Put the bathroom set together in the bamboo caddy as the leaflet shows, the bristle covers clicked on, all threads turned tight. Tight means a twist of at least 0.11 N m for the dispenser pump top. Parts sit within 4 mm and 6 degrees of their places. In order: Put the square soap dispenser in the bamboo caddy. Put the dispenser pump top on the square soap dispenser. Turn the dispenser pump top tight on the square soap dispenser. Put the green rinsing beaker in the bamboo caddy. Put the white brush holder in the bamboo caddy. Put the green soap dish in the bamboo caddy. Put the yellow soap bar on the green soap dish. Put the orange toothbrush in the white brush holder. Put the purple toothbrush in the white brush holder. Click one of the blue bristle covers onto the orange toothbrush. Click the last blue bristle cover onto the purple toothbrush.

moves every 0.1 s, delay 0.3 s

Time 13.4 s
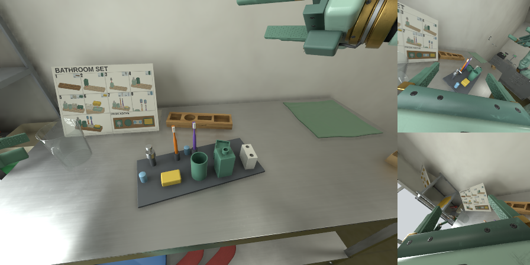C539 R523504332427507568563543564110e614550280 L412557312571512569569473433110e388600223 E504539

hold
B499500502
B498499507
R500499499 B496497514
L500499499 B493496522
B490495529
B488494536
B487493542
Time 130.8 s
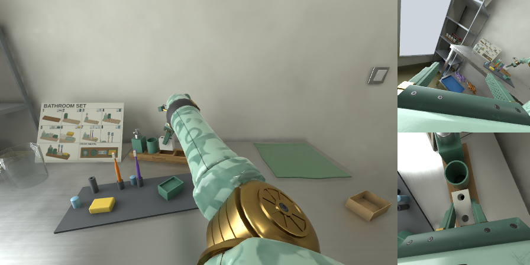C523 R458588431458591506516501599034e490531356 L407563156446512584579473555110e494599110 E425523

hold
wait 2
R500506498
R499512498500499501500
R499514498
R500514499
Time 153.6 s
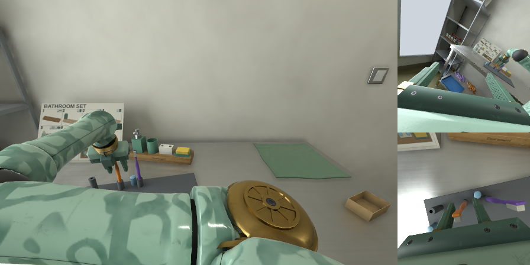C523 R425589374492593535598500522042e440536283 L407563156446512584579473555110e495599110 E425523

hold
R500499500500500500460
R499499499500500500460
R499500499500500500460
R500498500
R501489500
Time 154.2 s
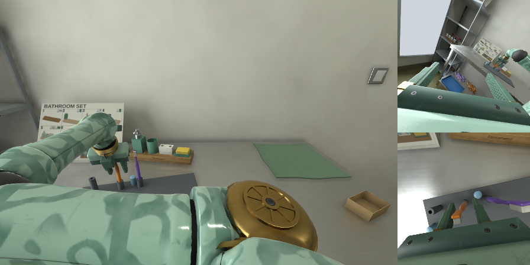C523 R425590374492593535598500522026e440537283 L407563156446512584579473555110e495599110 E425523

R501477501e503482500
R503464505e504477506
R507458512500502500500e505476513
R515468527500506500500
R523483541500509500500
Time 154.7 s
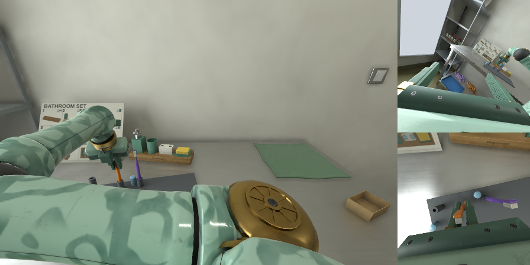C523 R425583374492593535598500522011e441534282 L407563156446512584579473555110e495599110 E425523

R527493548500510500500
R527496549500510500500
R527496549500510500500
R527497549501510500500
R527497549501510501500
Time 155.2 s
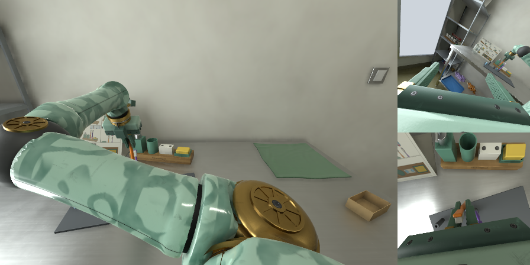C523 R437571394498594535600500507011e445526303 L407563156446512584579473555110e495599110 E425523

R526497547501510501500
R522497539501508500500
R517498529501506500500
R509498517501504501500
R503498507
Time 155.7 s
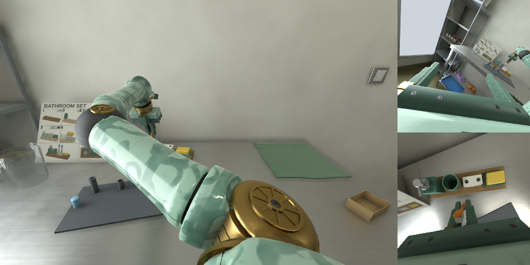C523 R450570419504594535599499489011e455529328 L407563156446512584579473555110e494599110 E425523

hold
hold
hold
hold
hold
R502502507
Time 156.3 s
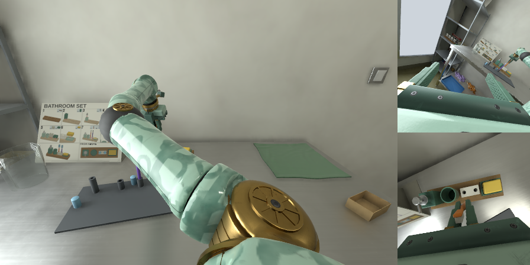C523 R452569423505593535599500485011e459529333 L407563156446512584579473555110e494599110 E425523

R503504515
R504504520
R504504519
R502502512
R501501506
R500504502
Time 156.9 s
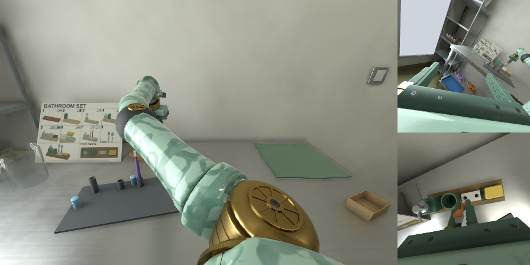C523 R453571429505594535599500485011e464531339 L407563156446512584579473555110e494599110 E425523

R501508500
R500510500
R500509500
hold
R501501499
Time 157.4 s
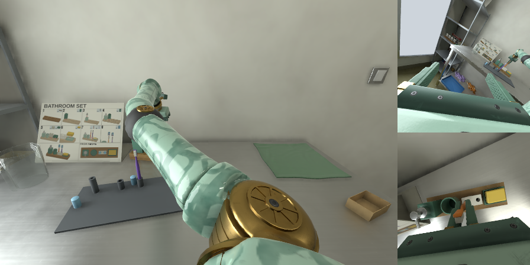C523 R454574432505593535599500485011e467533343 L407563156446512584579473555110e494599110 E425523

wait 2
R500500500
hold
R500503500
R500509500
R500515500
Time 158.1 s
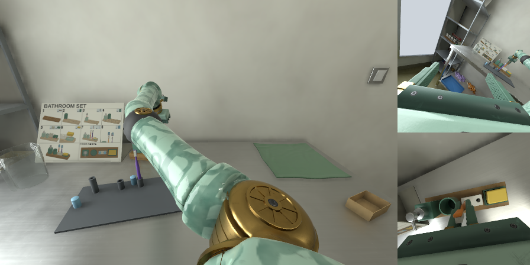C523 R454576432505593536599500485011e466534342 L407563156446512584579473555110e494599110 E425523

R501517500
R501516499
R501513499
R500509500
hold
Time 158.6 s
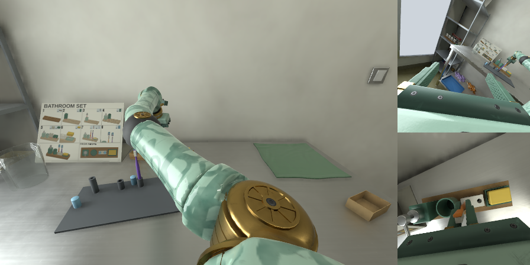C523 R454582432505593535599500485011e465538342 L407563156446512584579473555110e495599110 E425523

hold
hold
R501500500500500500512
hold
hold
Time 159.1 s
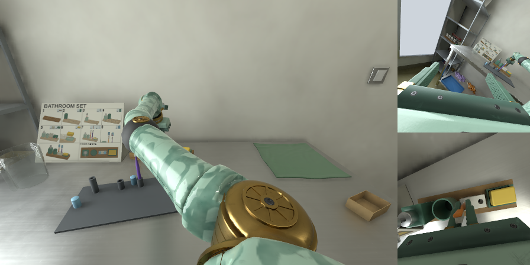C523 R454586432505593535599500485011e465539342 L407563156446512584579473555110e494599110 E425523

hold
R500494499
R500484499
R500472499
R501460500
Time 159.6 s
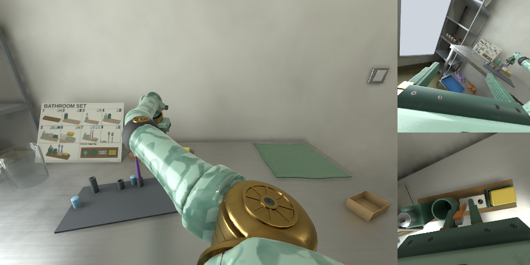C523 R454586432505593535599500485023e465539342 L407563156446512584579473555110e494599110 E425523

R500453498
R499452494500499500500
R497459486500495500500
R495473476500488500500e481474473
R493487468500483500500e472477461
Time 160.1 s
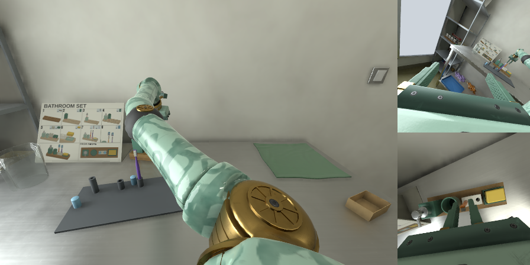C523 R454570432505593535599500485023e468531343 L407563156446512584579473555110e494599110 E425523

R492499463500482499500
R492505461500482499500
R492507460499482499500
R492507460499482499500
R492507460499482499500
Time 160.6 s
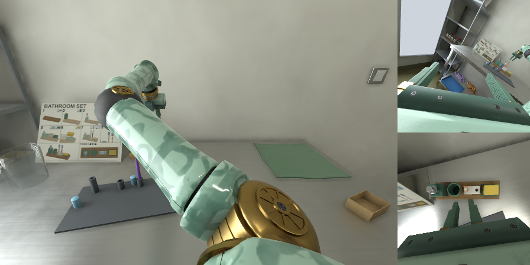C523 R451557419497593536600501507023e459519328 L407563156446512584579473555110e494599110 E425523

R492507459499483499500
R491508458499482500500
R491508459499482500500
R493507462499483499500
R494505468499485499500e504486476
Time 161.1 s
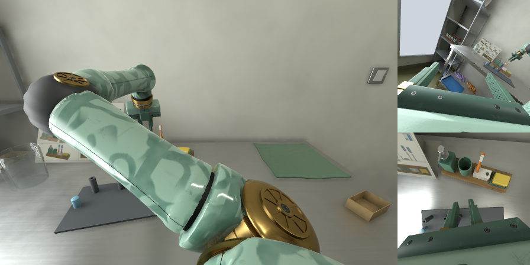C523 R446561398486593533592500539023e451512307 L407563156446512584579473555110e494599110 E425523

R495505474499487500500e504489482
R497503482499491500500e502494488
R498502491e500499494
R499501497e500500498
R500501499500499500500e501499500
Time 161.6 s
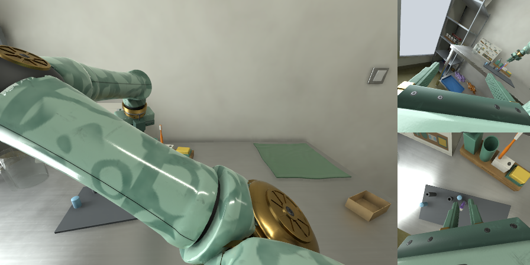C523 R442564380477593528577500564023e451506292 L407563156446512584579473555110e494599110 E425523

hold
hold
hold
R500509500500501500520
R500520500499501500500
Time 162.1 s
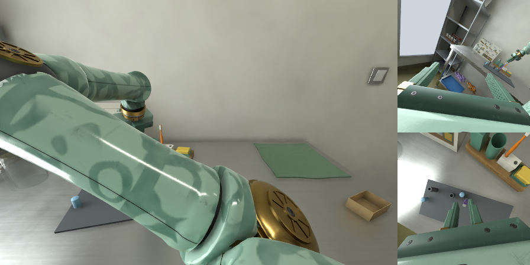C523 R442564377475593527574500567023e452505290 L407563156446512584579473555110e494599110 E425523

R500530500
R501536501
R501538500
R501536500
R501529500
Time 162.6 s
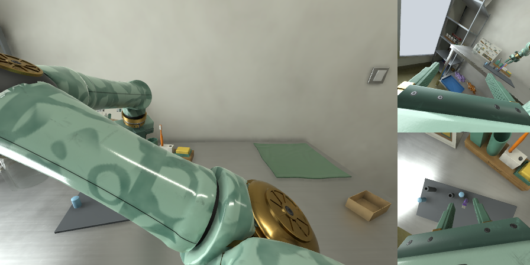C523 R442574377476594526574501567043e449511292 L407563156446512584579473555110e494599110 E425523

R501521500
R500512499
hold
R500500500
hold
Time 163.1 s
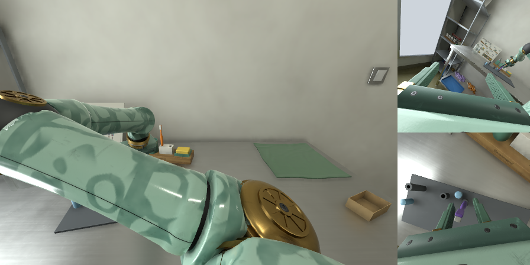C523 R442589377476594526574501567043e446518294 L407563156446512584579473555110e494599110 E425523

hold
R500500499500500500460
R500500499500500500460
R500499499500500500468
R500498500
R500489500
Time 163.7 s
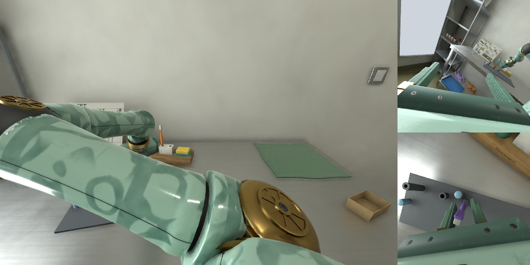C523 R442590377476593526574501567017e445519294 L407563156446512584579473555110e494599110 E425523

R500478500e506485497
R502466502
R505460508500501500500
R513469522500505500500
R520482536500509500500
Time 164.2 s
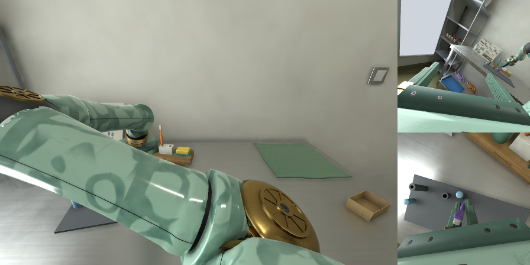C523 R442581377476593526574501567011e448513293 L407563156446512584579473555110e495599110 E425523

R524492545500511500500
R526496547501511500500
R527497546501511500500
R526497545501511500500
R526497545501511500500
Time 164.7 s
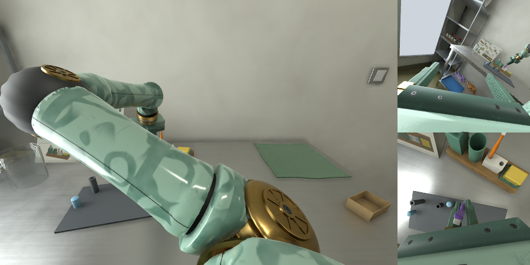C523 R450572393480594528583501556011e451511304 L407563156446512584579473555110e495599110 E425523

R525497543501510500500
R521498536501508500500
R516498528501506500500
R508498516501504500500
R503499506
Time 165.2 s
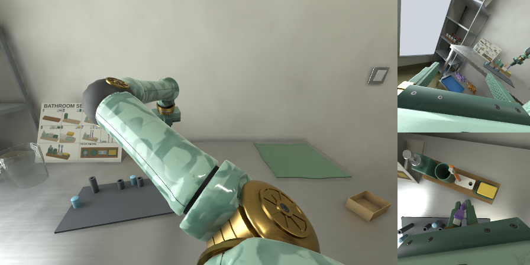C523 R465571418487594532592500539011e461517329 L407563156446512584579473555110e494599110 E425523

hold
hold
hold
hold
hold
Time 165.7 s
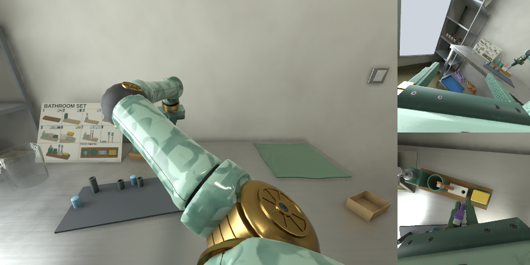C523 R467570422488594533594500535011e463518332 L407563156446512584579473555110e494599110 E425523

R497501507
R495503515500500501500
R494505519
R493504518
R495502511
R498501505
R499504501
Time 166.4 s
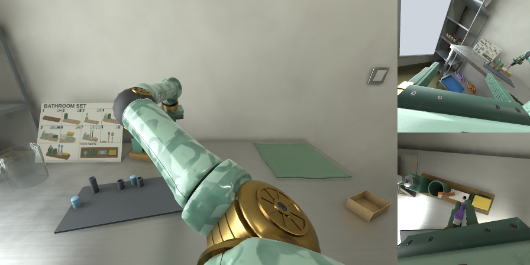C523 R464572429487594532594500535011e467523338 L407563156446512584579473555110e494599110 E425523

R500508500
R500510500
R500509500
R501505500
hold
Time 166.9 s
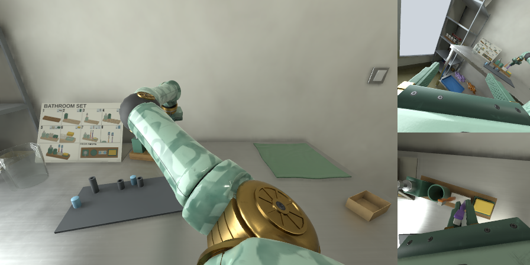C523 R463575430487594533594501535011e467524340 L407563156446512584579473555110e494599110 E425523

hold
hold
R500507499
R500514500e499503500
R500517500
R501516500
